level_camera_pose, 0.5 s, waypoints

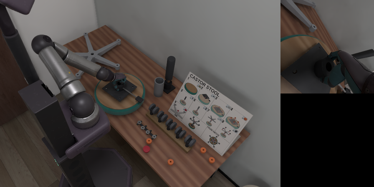R -120 1197 1048, 21 97 -10, 53 -3 85, 51, tips 14 13 124, 25 82 125, 7 76 124, -10 43 56, -22 42 51. Base. Camera 1307, 1 77 64, 100 -1 0
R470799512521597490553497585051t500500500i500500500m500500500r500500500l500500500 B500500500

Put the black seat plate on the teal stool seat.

R470800512521597490553497585037t506556476i496469493m499475489r500499500l501499500 B499500500
